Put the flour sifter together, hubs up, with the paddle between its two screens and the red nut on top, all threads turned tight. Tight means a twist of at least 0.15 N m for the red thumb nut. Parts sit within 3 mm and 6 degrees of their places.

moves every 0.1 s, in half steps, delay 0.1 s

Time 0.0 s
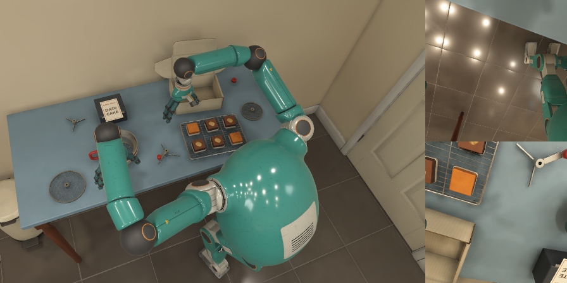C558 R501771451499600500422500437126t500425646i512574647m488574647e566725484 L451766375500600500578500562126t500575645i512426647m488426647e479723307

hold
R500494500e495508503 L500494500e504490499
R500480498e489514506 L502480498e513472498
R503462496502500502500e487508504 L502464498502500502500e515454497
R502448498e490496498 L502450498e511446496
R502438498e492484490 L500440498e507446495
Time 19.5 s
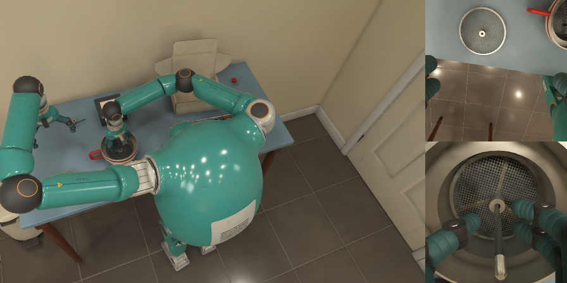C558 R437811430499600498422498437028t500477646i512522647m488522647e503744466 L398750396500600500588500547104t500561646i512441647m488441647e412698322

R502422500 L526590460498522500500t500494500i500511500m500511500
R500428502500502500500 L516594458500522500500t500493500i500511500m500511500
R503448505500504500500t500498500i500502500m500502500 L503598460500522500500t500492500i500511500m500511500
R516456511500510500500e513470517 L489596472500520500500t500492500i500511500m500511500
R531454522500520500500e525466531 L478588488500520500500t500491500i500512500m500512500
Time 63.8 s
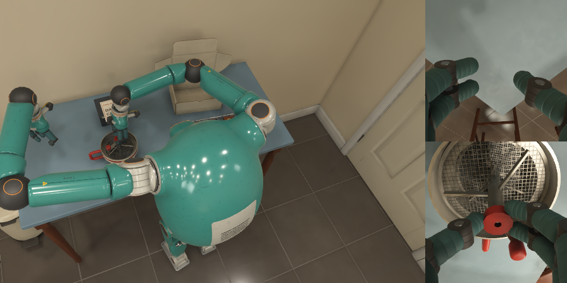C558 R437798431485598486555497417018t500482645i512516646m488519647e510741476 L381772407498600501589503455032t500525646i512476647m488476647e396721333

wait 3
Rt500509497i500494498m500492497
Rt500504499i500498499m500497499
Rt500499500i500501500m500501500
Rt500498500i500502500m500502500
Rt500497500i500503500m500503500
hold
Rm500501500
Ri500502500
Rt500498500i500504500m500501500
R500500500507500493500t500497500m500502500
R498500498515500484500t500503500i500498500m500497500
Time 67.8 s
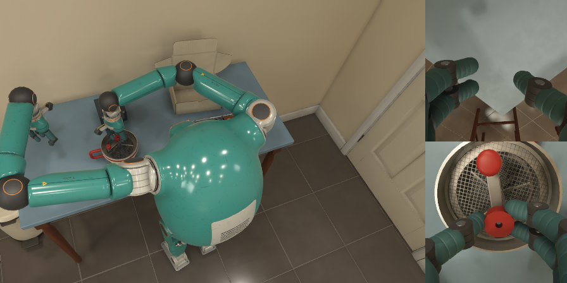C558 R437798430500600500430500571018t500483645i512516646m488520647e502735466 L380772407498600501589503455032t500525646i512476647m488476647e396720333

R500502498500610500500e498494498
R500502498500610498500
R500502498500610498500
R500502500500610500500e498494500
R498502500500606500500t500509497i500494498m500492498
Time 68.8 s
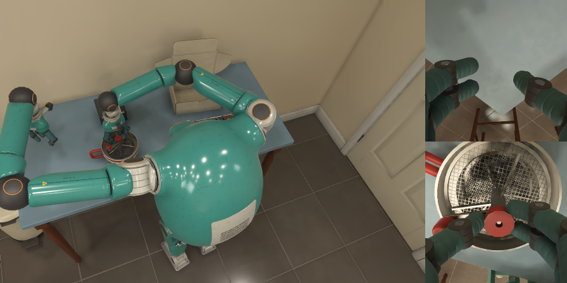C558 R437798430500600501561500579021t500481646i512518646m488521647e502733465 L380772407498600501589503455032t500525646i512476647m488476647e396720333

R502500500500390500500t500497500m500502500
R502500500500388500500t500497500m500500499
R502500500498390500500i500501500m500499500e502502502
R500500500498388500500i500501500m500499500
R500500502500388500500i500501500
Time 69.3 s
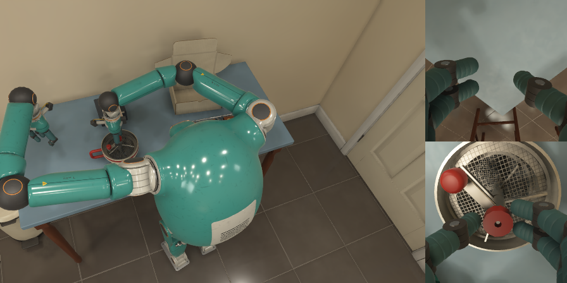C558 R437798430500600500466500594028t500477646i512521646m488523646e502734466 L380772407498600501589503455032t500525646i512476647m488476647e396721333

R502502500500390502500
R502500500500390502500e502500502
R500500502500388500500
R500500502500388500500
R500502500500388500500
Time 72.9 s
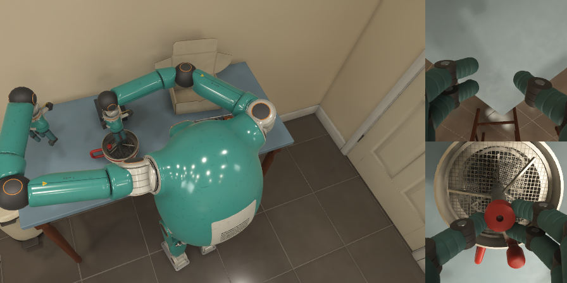C558 R436798431500600500554500416017t500484645i512521646m488516646e502737466 L380772407498600501589503455032t500525646i512476647m488476647e396721333

R503502496500612498500
R503502496500612500500m500496499
R503504494500610500500e502498502
R503504496500610500500
R501502496500612500500
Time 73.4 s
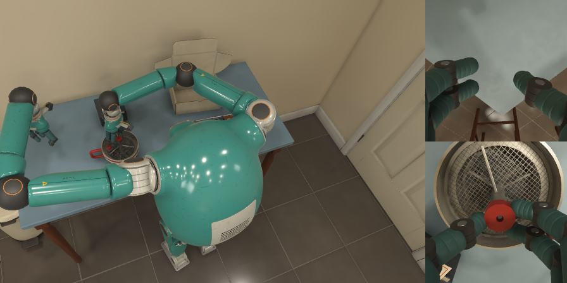C558 R437798431500600500455500411017t500484645i512521646m488515646e503737466 L380772407498600501589503455032t500525646i512476647m488476647e396721333

R499502496500612500500
R499504496500612500500e500496498
R498504498500612500500
R498502498500610500500
R498504498500610500500e498498500
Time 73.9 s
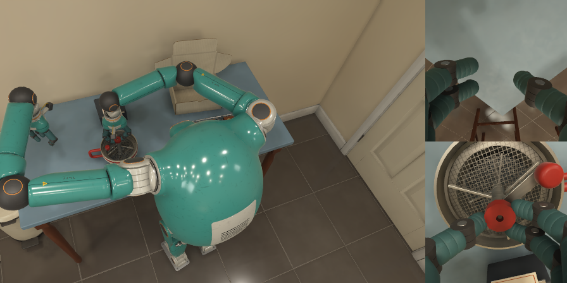C558 R437798430500600500400500493017t500484645i512521646m488515646e503736466 L381772407498600501589503455032t500525646i512476647m488476647e396720333

R498504498500612500500
R498502500500612498500
R496502501500612498500e499496496
R496504501500612500500
R496504501502612500500
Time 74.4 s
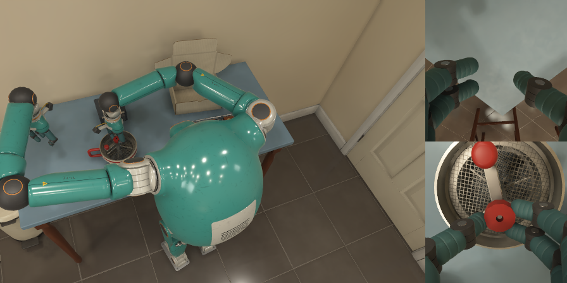C558 R437798429500600500443500582017t500484645i512521646m488515646e502736466 L380772407498600501589503455032t500525646i512476647m488476647e396720333

R498504502500612498500
R497504504500612498500e498494498
R497504504500610500500
R499502504502608500500t500509497i500493498m500497499
R499500504500574498500t500504499i500497499m500499500
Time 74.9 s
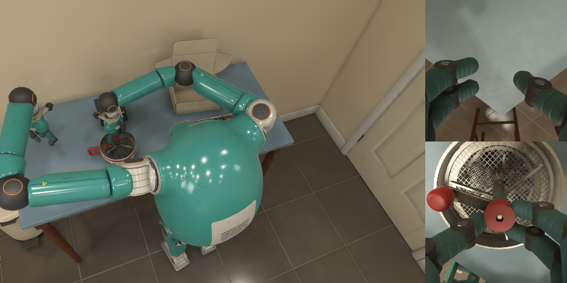C558 R436798429500600500542500591017t500484645i512521646m488515646e502734465 L380772407498600501589503455032t500525646i512476647m488476647e396721333

R500498502t500499500i500501500m500501500
R500498500500470500500t500498500i500502500m500502500
R502498498500420502500t500497500i500503500m500503500e502496500
R502498498500394502500t500497500i500503500m500503500
R502498498500388500500
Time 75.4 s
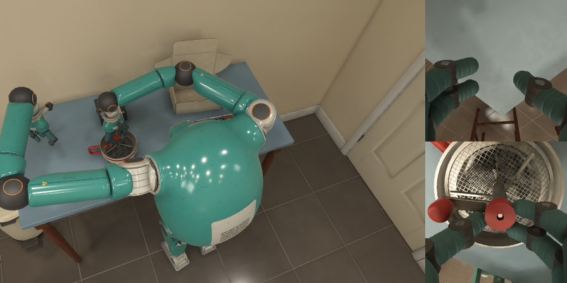C558 R436798430500600500546500589021t500482645i512524646m488517646e502734465 L380772407498600501589503455032t500525646i512476647m488476647e396720333

R502502498500390500500
R502500500500388500500m500501500
R502500500500388500500e501498504
R502500500500390500500
R502500500500388500500
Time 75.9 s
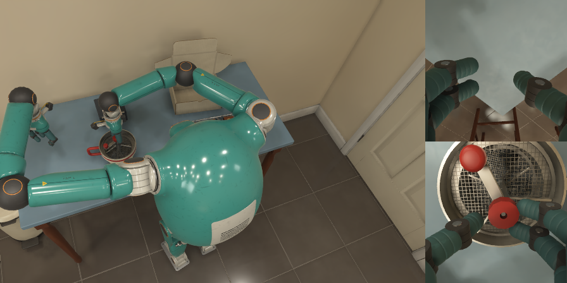C558 R437798430500600500447500585026t500480645i512527647m488520646e502735466 L380772407498600501589503455032t500525646i512476647m488476647e396721333

R500500502498388500500i500498500
R500500502498388500500i500498499e502500500
R500500502500390502500i500497499
R502500502500390502500
R502502502500390500500
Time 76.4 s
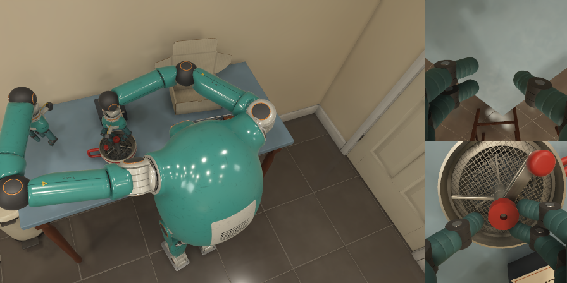C558 R437798430500600500400500497026t500480645i512526646m488520646e503736466 L380772407498600501589503455032t500525646i512476647m488476647e396720333

R500500502500388500500e498498498
R498500502500388500500i500498500
R498500502500388500500
R500500502500390500500
R498500502500388500500
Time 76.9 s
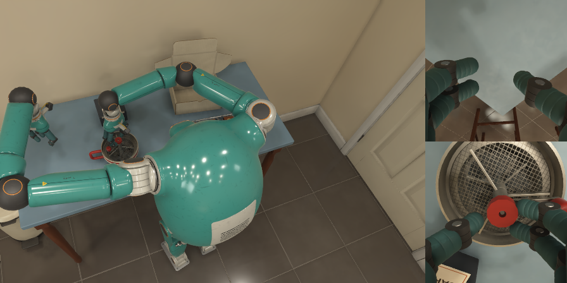C558 R437798431500600500451500413026t500480645i512526646m488520646e502737466 L380772407498600501589503455032t500525646i512476647m488476647e396721333

R498500500500388500500e498498498
R498500500500388502500i500497500
R498500500500390502500
R498500500500388500500i500497499
R498502500500388500500i500498499e499496496
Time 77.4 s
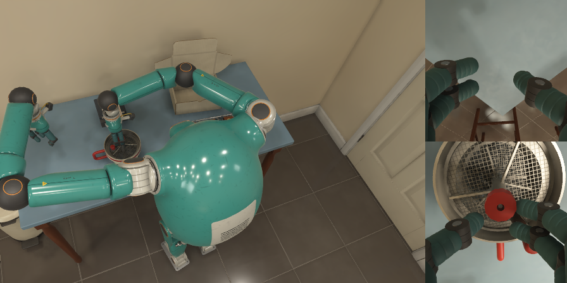C558 R436798431500600500551500414025t500480645i512525647m488520646e502737466 L380772407498600501589503455032t500525646i512476647m488476647e396720333

R498500500500390500500
R500500500500390500500t500502500i500499500m500499501
R500500498500388500500t500505500i500501500m500497500
R500500498500392502500m500496500
R500500498500426502500t500504500m500495500e500496502
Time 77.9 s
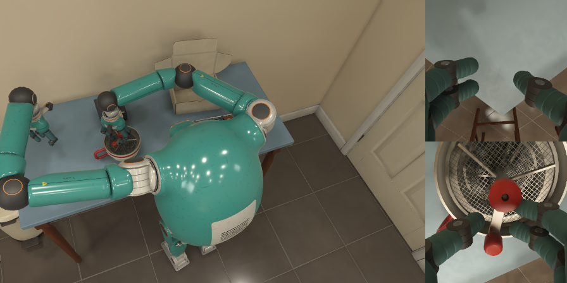C558 R436798430500600501600500499023t500482645i512525646m488519646e502738465 L380772407498600501589503455032t500525646i512476647m488476647e396721333

R498500500500468500500t500504500i500500501m500496500
Rt500504500m500496500
Rt500504500i500499500m500495500
Rt500504500i500500499
Rt500504500m500496500
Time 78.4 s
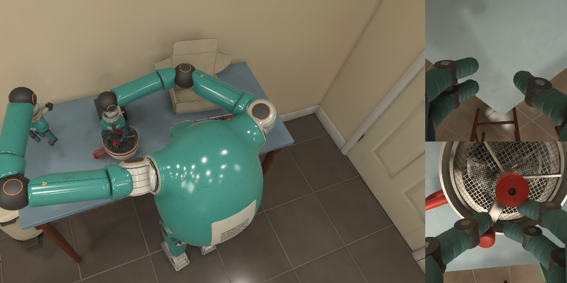C558 R436798430500600501595500533015t500488645i512527647m488513646e502737465 L380772407498600501589503455032t500525646i512476647m488476647e396721333

Rt500504500m500495500
Rt500504500
Rt500503500m500495500
Rt500501499i500499500m500499499
R502500500500514500500t500505498i500495500m500497499
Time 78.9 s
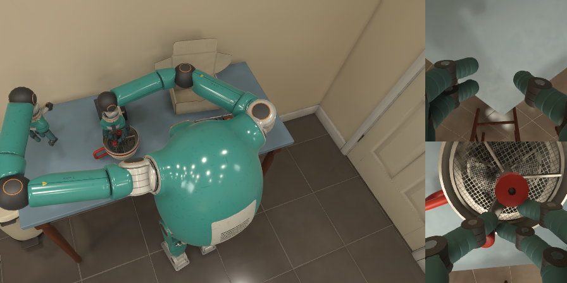C558 R436798430500600501595500532006t500494645i512527646m488507647e502737465 L380772407498600501589503455032t500525646i512476647m488476647e396721333

R500502502500556500500t500508496i500492498m500494497
R500502502500594500500t500509496i500491498m500493497
R500502502500608500500t500497502i500501501m500501501e500498502
R502502502500610500500t500497502i500498502m500499501
R502502502500610500500
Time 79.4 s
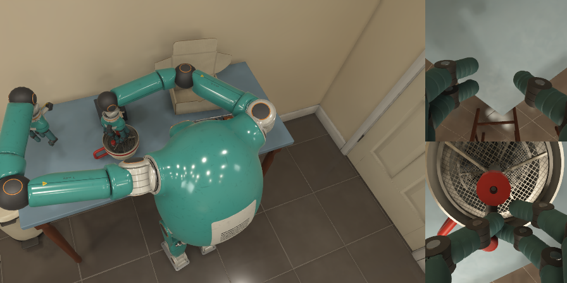C558 R436798430500600500597500475000t500498644i512520645m488505646e502737465 L380772407498600501589503455032t500525646i512476647m488476647e396721333

R502502500500610500500i500496500e502498500
R502502500500612498500i500494500
R502500500500612498500i500494500
R502502500500610500500i500495500
R502500502500612500500i500494500e503496505
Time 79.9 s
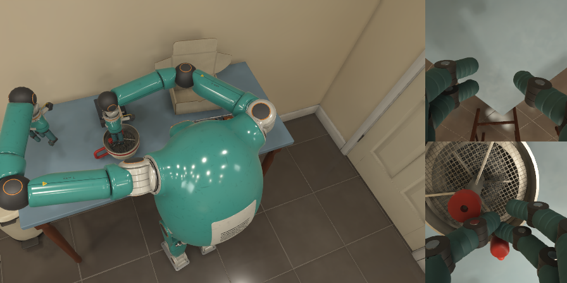C558 R437798431501600500528500404000t500495645i512516647m488505647e502738465 L380772407498600501589503455032t500525646i512476647m488476647e396721333

R504500501500612500500i500494500
R502500500500612500500i500495500
R502502498500612500500i500494500
R500500498500612500500i500497500e500494500
R500500498500610500500t500504498i500497498m500496498
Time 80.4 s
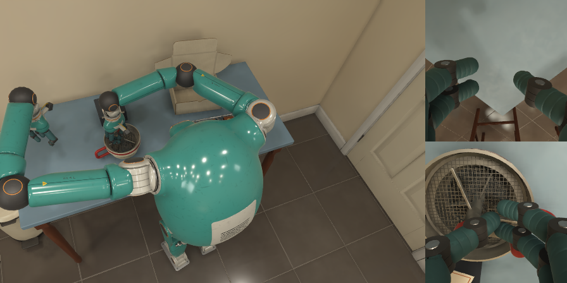C558 R437799431500600500431500427000t500495645i512508647m488505647e503738466 L380772407498600501589503455032t500525646i512476647m488476647e396721333

R500500498500610500500t500507497i500495497m500493497
R503502496498612498500t500509496i500494497m500492497
R500500498500612500500t500502499i500499500m500497499e498494500
R498500498500612500500m500498499
R498500498500610500500i500501500
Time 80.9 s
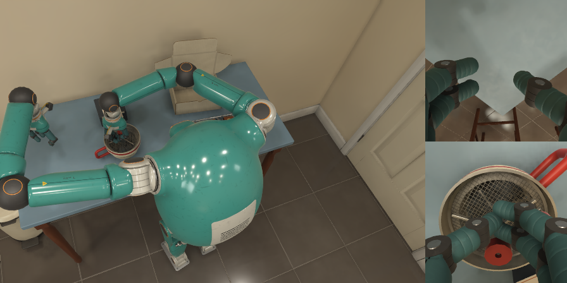C558 R437799430500600500403500522000t500497645i512506646m488504647e503737466 L380772407498600501589502455032t500525646i512476647m488476647e396721333

R498500498500610498500i500500499e498496498
R498500500500612498500
R498500500500612500500i500499500
R500500500500610500500e500496498
R500500500500612500500
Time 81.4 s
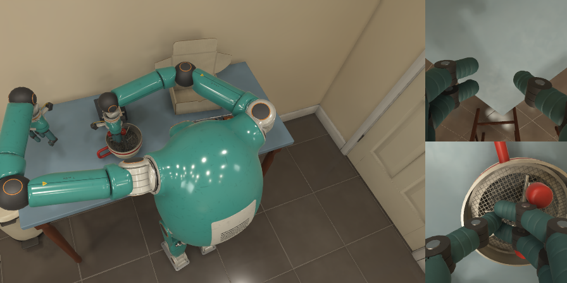C558 R437799430500600500469500595000t500496645i512507646m488504646e502736466 L380772407498600501589503455032t500525646i512476647m488476647e396720333

R498502500500612500500
R498502500500610500500
R498498502500598498500t500501499i500500499m500498499e498492498
R498494502500556500500t500495500i500505500m500504500
R500494500500506500500t500486501i500512501m500513500
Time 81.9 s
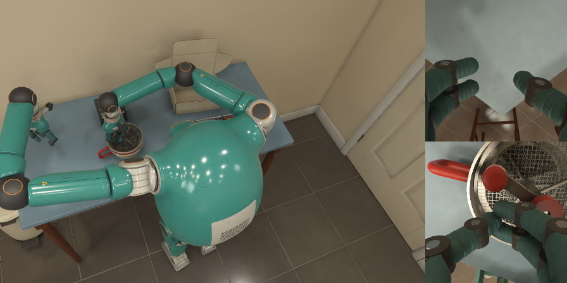C558 R436799430500600500563500577000t500496645i512506646m488504646e502735465 L380772407498600501589502455032t500525646i512476647m488476647e396721333

R502496498500448500500t500485501i500515501m500512500
R502498498500406500500t500485501m500515501
R502500500500390500500i500510500m500510500
R502502500500390500500e502500502
R502502500500390502500i500502500m500505500
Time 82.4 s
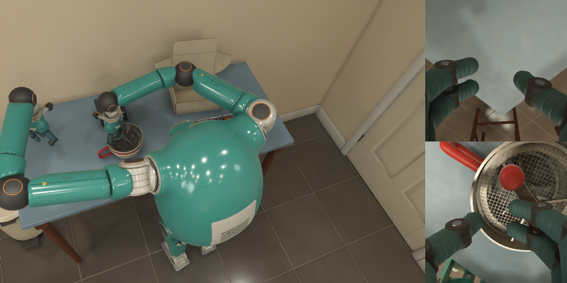C558 R437798430500600500529500596022t500480646i512520647m488517646e502736465 L380772407498600501589503455032t500525646i512476647m488476647e396721333

R502500502500388502500
R502500502500388500500m500504501
R502500502500390500500i500499500m500501500e500500500
R500500500498388500500
R500500502498388500500m500499500
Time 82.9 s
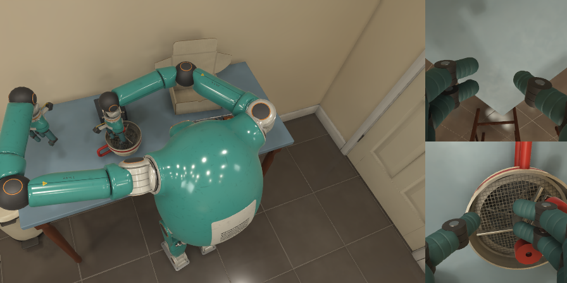C558 R437798430500600500432500574030t500477646i512523646m488523647e502736466 L380772407498600501589503455032t500525646i512476647m488476647e396720333

R502502502500388500500
R500500502500390502500e500498502
R500500502500390500500
R500500502500388500500
R500500502500388500500
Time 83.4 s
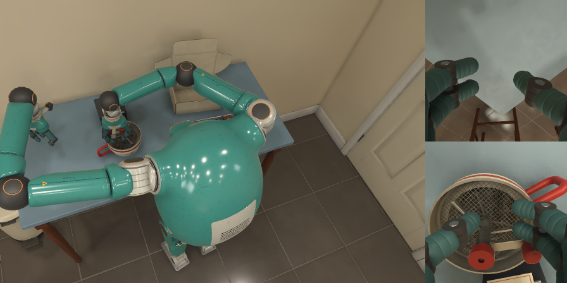C558 R437798431500600500405500469029t500477646i512523646m488523647e503737466 L380772407498600501589502455032t500525646i512476647m488476647e396721333

R498500502500390500500e500498498
R498500502500388500500
R498500500500388502500
R498500500498390500500
R498500502500390500500e498496498
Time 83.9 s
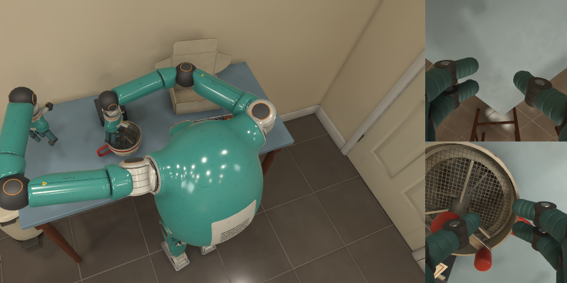C558 R437798431500600500469500405029t500477646i512523646m488523647e503737466 L380772407498600501589503455032t500525646i512476647m488476647e396721333

R498500500500390502500
R498500500500388502500
R498500498500388500500
R498500498500388500500
R498500498500390500500e498496498
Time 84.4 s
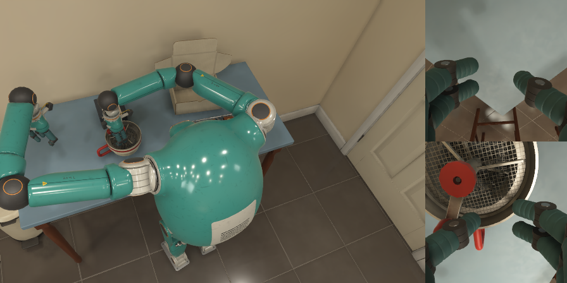C558 R436798431500600500573500432029t500477646i512523646m488523647e502738466 L380772407498600501589503455032t500525646i512476647m488476647e396721333

R498500498500388500500t500505500i500496500m500495500
R500500498500388502500
R500500498500402502500t500505500i500495500m500495500
R500500500500444500500t500505500i500495500m500495500
Rt500505500i500496500m500495500
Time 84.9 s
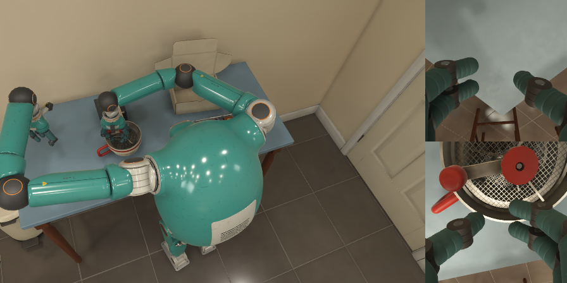C558 R436798430500600500597500525020t500481646i512519646m488518647e502738465 L380772407498600501589503455032t500525646i512476647m488476647e396720333

Rt500505500i500495500m500495500
Rt500505500i500495500m500495500
Rt500505500i500495500m500495500
Rt500505500i500495500m500495500
Rt500505500i500495500m500495500
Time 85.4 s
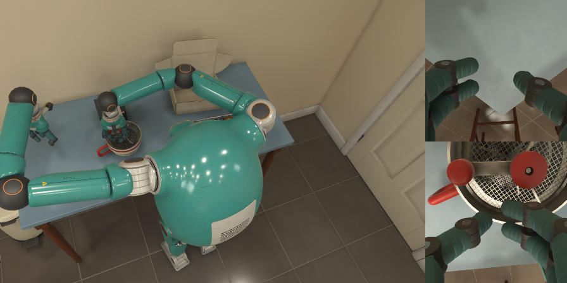C558 R436798430500600500595500532006t500489646i512512646m488512647e502738465 L380772407498600501589503455032t500525646i512476647m488476647e396720333

R500502500500506500500t500505500i500495500m500495500
R500508500500522500500i500495500m500495500e500498500
R500510500500546500500t500503499i500498499m500498499e500498500
R500506502500578500500t500509496i500493497m500493497e502500500
R500504502500600500500t500515492i500489495m500489494
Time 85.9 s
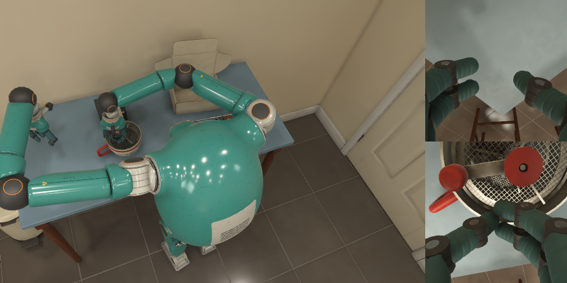C558 R436799430500600500599500515000t500494646i512506647m488505647e502738465 L380772407498600501589503455032t500525646i512476647m488476647e396720333

R502504502500606500500t500519489i500486493m500485493
R502504502500608498500t500511494i500492496m500491496
R502502502500608498500t500504498i500497499m500496499e500498502
R502502502500608500500t500499500i500501500m500500501
R502500502500610500500i500501500
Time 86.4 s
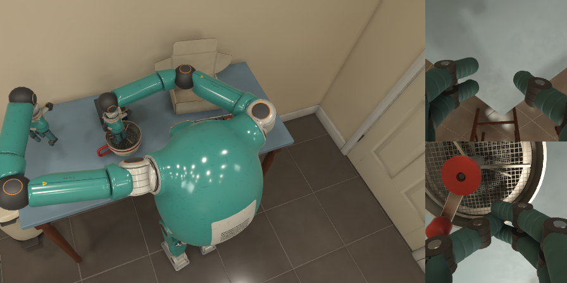C558 R436800431500600500568500427000t500498644i512504645m488504646e502739465 L380772407498600501589503455032t500525646i512476647m488476647e396721333

R502498500500608500500m500499499e502496500
R502500498500608498500m500499499
R502500498500610498500i500499500
R502502498500608500500
R502500500500608500500e501496504
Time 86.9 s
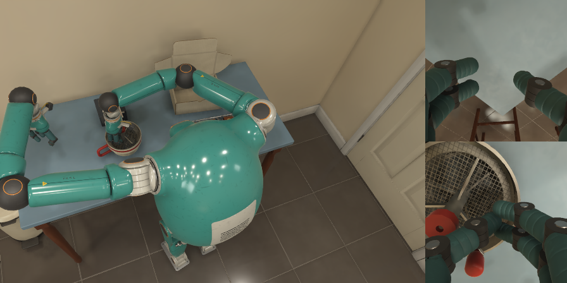C558 R437800431501600500473500404000t500496644i512505646m488504646e502739466 L381772407498600501589503455032t500525646i512476647m488476647e396721333

R502500498500608500500
R500500498500608500500
R500500498500610498500
R500500498500610498500e498496498
R500500498500608500500i500499500
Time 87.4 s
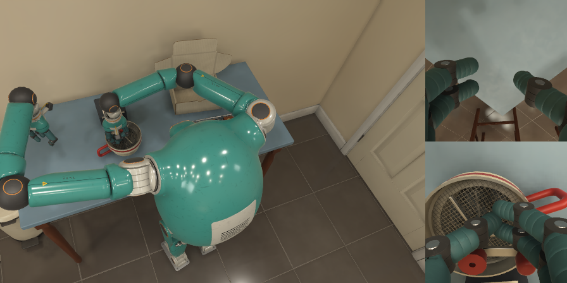C558 R437800430500600500404500472000t500496644i512505646m488504646e503739466 L380772407498600501589503455032t500525646i512476647m488476647e396721333

R500500498500600500500
R500500498500580500500
R498500498500566500500
R498500498500560500500t500502499m500498499e498494498
R500500500500560500500
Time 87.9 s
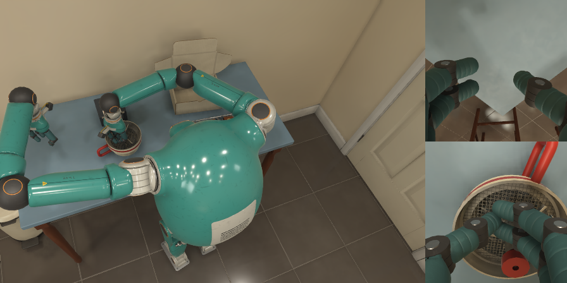C558 R437800430500600500414500552000t500496644i512505646m488504646e503739466 L380772407498600501589503455032t500525646i512476647m488476647e396721333

R500500500500560500500
R498500500500560498500t500502500
R498500500500558498500
R498500500500558500500
R500500500500560500500t500501499m500499500
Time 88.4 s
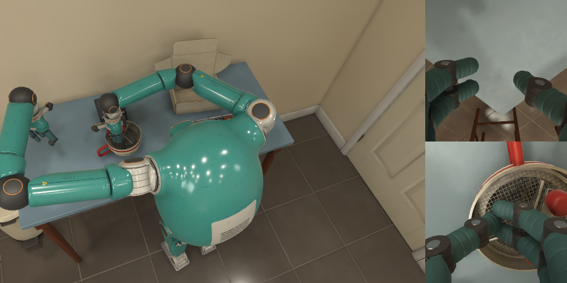C558 R437800430500600500455500589000t500496645i512505646m488504646e502739466 L380772407498600501589503455032t500525646i512476647m488476647e396721333

R500500500500560500500e500494500
R498500500500560500500
R498500500502560500500
R500500500502558500500t500502499m500498499
R500500500500558500500
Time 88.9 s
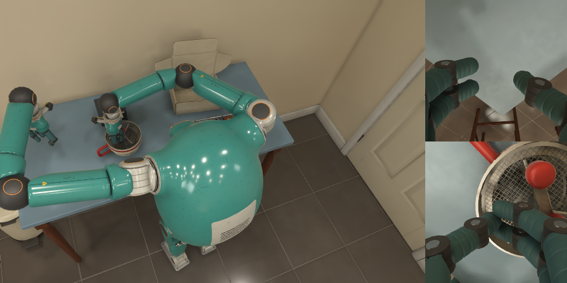C558 R437800430500600500510500600000t500496645i512505646m488504646e502738465 L380772407498600501589503455032t500525646i512476647m488476647e396721333

R498500500500560500500
R498500500500560500500e498496498
R500500500500560500500
R500500502500548500500
R500500502500524500500
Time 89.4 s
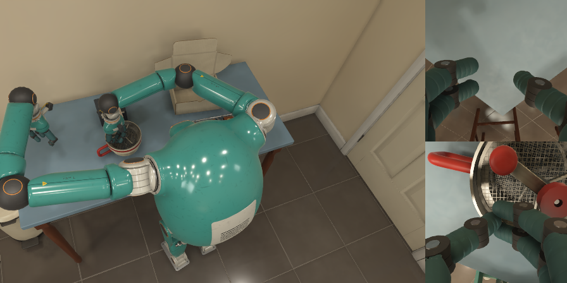C558 R436800430499600500561500579000t500496645i512505646m488504646e502738465 L380772407498600501589503455032t500525646i512476647m488476647e396721333

hold
R500500500
hold
R500498500
R500492500
R500488500t500501500i500500499m500500499
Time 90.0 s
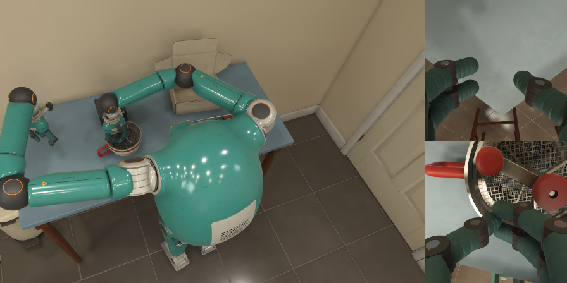C558 R436800430499600500569500572000t500496645i512505646m488504646e502738465 L380772407498600501589503455032t500525646i512476647m488476647e396721333

R500488500t500493500i500506500m500507500
R500492500500482500500t500485501i500513501m500513501
R500496498500442500500i500517501m500517501
R500500498500412500500t500486501
R502500498500402500500e500496500
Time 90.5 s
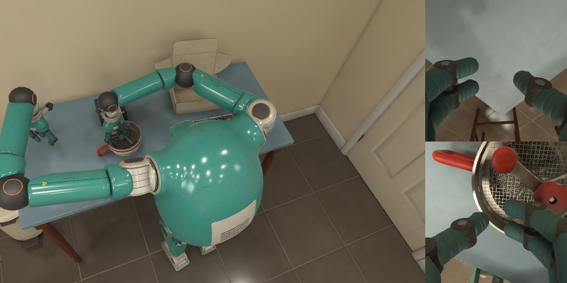C558 R436797430499600500546500589017t500483646i512518647m488517647e502737465 L380772407498600501589503455032t500525646i512476647m488476647e396721333

R502500498500400500500t500495500i500503500
R502500500500400500500
R502502498500400500500t500506500i500495500m500495500
R502500500500400500500t500506500
R502500500500420500500i500495500m500495500e500496502
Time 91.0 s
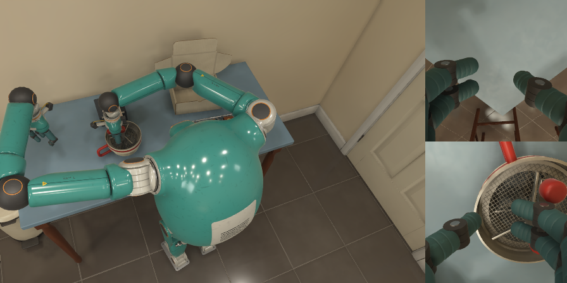C558 R437798429500600500456500590024t500479646i512521647m488520647e502737466 L380772407498600501589503455032t500525646i512476647m488476647e396721333

R500500500500458500500t500506500i500495500m500494500
Rt500506500i500495500m500495500
R500500500500498500500t500506500i500495500m500495500
R500500500t500506500i500495500m500494500
Rt500506500i500495500m500494500
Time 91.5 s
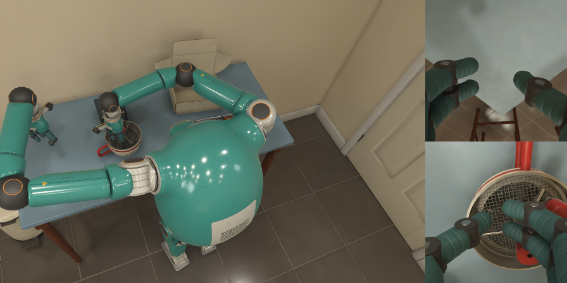C558 R437798429500600500432500574008t500488646i512513647m488513647e502737466 L380772407498600501589503455032t500525646i512476647m488476647e396720333

Rt500506500i500494500m500494500
R500502500500508500500i500494500m500494500
R500508500500522500500i500494500
R500510500500532500500t500506497i500496498m500495498
R498508500500534500500t500509496i500494497m500493497
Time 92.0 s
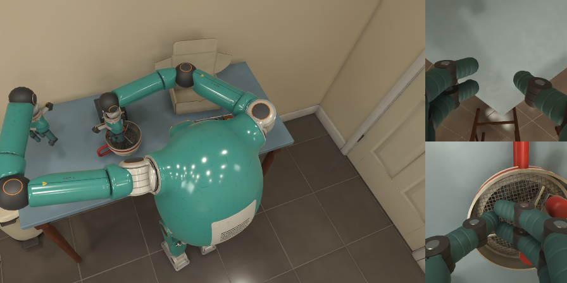C558 R437799429500600500441500581000t500494646i512506647m488505647e502737466 L380772407498600501589503455032t500525646i512476647m488476647e396721333

R498504498500534500500t500512494i500492496m500491496
R500502498500532500500t500513493i500490495m500489495
R500502500500530500500t500505497i500496498m500495497
R500502500500530500500t500499500i500500501m500499500
R500502500500538500500t500500501i500500501
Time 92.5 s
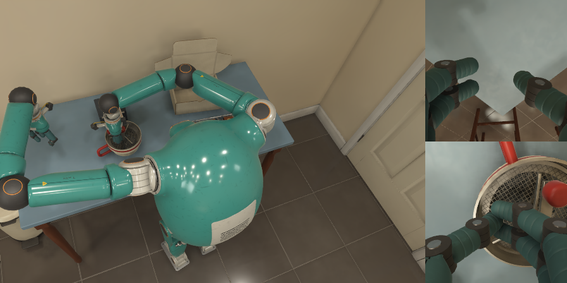C558 R437800429500600500468500595000t500497644i512504646m488504646e502739465 L380772407498600501589503455032t500525646i512476647m488476647e396721333

R498502500500552500500t500502500i500499500e500494500
R498500500500562500500t500501499i500499499
R498498500500564500500t500500499i500500499m500499499
R500500502500566500500
R500502502500566500500t500502499i500499499m500498499
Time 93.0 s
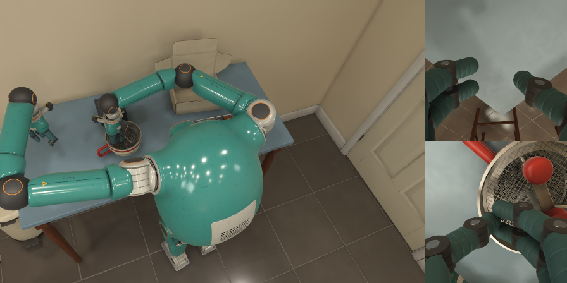C558 R436800429500600500513500599000t500496645i512505646m488504647e502738465 L380772407498600501589503455032t500525646i512476647m488476647e396720333

R498500500500566500500t500503499i500498499m500497499
R498500500500566500500i500498500e499494496
R500500500500552500500
R500498502500528500500
Rt500502499m500498499
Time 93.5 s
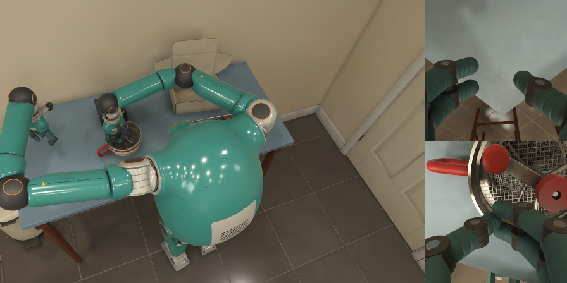C558 R436800429499600500567500574000t500496645i512505646m488504647e502738465 L380772407498600501589503455032t500525646i512476647m488476647e396720333

R500500500i500499499
hold
hold
R500494500
R500490500
R500488500t500497500i500503500m500503500
